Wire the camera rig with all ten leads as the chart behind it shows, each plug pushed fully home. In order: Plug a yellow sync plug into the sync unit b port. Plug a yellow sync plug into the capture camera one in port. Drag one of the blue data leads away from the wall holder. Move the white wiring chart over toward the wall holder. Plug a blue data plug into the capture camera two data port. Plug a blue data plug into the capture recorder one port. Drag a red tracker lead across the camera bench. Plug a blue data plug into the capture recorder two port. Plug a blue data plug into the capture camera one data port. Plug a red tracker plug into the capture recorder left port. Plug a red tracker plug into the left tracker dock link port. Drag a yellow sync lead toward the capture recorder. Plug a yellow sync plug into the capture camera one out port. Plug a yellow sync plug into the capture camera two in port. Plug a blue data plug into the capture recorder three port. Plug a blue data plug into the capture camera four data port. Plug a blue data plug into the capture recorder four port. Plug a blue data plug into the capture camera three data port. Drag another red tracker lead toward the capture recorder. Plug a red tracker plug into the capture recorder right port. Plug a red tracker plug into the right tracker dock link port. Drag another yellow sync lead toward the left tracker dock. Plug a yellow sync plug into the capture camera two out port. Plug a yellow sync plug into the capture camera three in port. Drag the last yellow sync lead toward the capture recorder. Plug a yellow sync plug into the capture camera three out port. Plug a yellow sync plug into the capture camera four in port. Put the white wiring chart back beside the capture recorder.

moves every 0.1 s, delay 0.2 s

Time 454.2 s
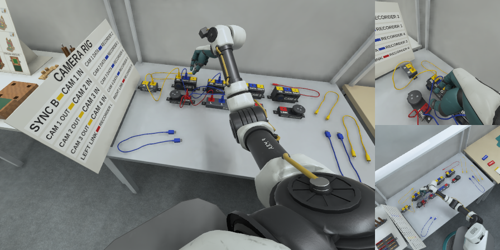C553 R510609413458589483470504595006t515532624i515561625m506544574r490540566l478539559e546595324 E471550

B530518501
B536522501
B541525501
B544526501
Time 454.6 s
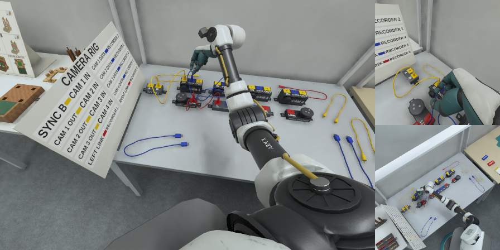C553 R510609413458589483470504595006t515532624i515561625m506544574r490540566l478539559e547595323 E471550

B548528501
B549529501
B549529502
B547528502
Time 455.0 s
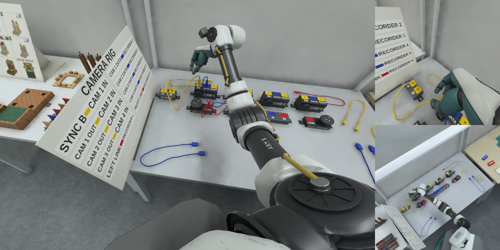C553 R510610413458589483470504595006t515532624i515561625m506544574r490540566l478539559e546594323 E471550

B544526501
B540524501
B535521501
B528517501
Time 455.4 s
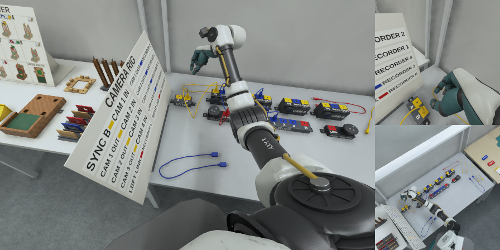C553 R511609413458589483470504595006t515532624i515561625m506544574r490540566l478539559e548594323 E471550

B522513500
B515509500
hold
hold
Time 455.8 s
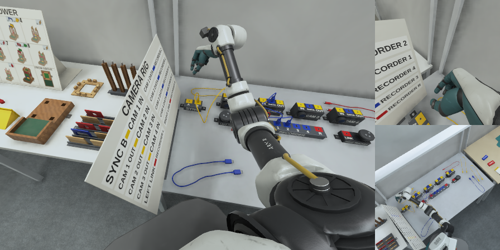C553 R511610413458589483470504595006t515532624i515561625m506544574r490540566l478539559e549595322 E471550

hold
hold
hold
hold
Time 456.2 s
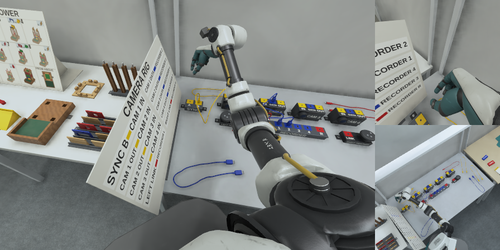C553 R511609413458589483470504595006t515532624i515561625m506544574r490540566l478539559e547595323 E471550

hold
hold
hold
hold
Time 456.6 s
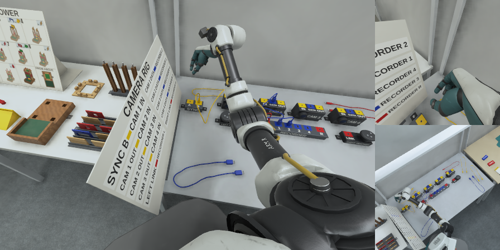C553 R511610413458589483470504595006t515532624i515561625m506544574r490540566l478539559e547594323 E471550

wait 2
Rt500496501i499506501
Rt500484503i499517503
Rt500469502i498532501
Rt501465498i499535497
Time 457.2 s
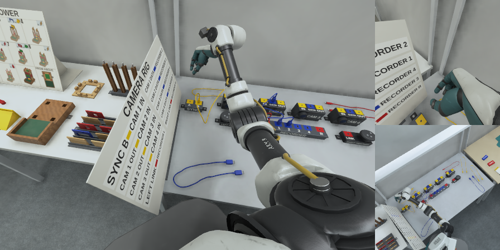C553 R511610413458589483470504595010t515529625i515565626m506544574r490540566l478539559e547594323 E471550

Rt501474496i501525496
Rt501485497
Rt500493498
hold
